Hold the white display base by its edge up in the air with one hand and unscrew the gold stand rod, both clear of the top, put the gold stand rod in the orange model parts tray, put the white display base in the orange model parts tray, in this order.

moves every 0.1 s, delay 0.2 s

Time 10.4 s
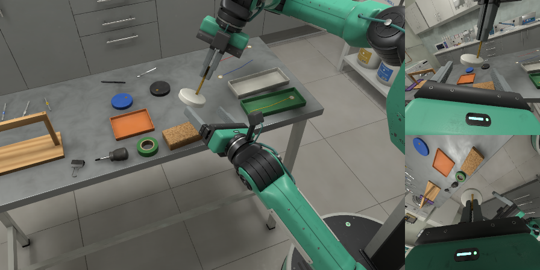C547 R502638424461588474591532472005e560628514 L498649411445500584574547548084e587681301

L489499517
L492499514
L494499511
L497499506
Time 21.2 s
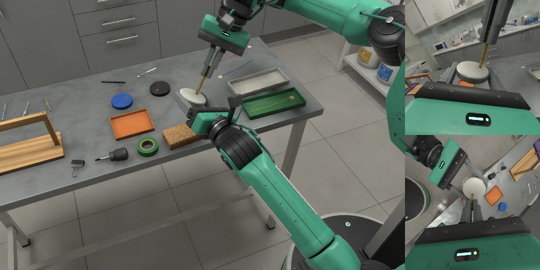C547 R503637424461588474409458495005e561624515 L491649421445500584574547549069e582676310

R502498500522451514500
R502498499522451514500
R502498499522452514500
R502497499522451514500
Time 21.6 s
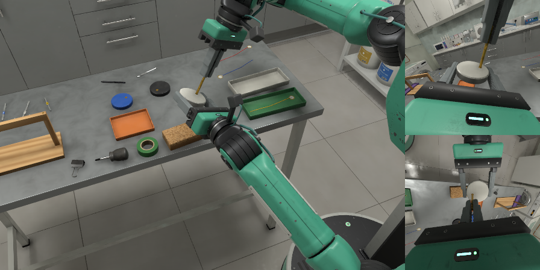C547 R503637424461588474450456425005e562623516 L491649421445500584574547549069e582676310

R502497500522451514500
R502497500522451515500
R502497499522451515500
R502497499523451514500
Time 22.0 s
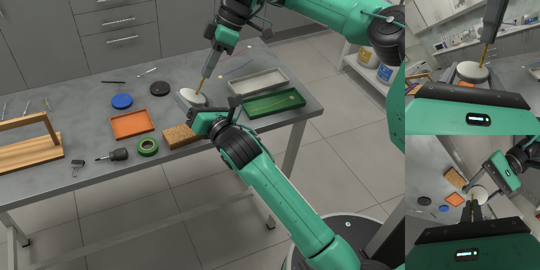C547 R503637424461588474534487407006e562623516 L491649421445500584574547549069e582676310

R502497499521454513500
R502498500513472509500
R502498500504490503500
hold
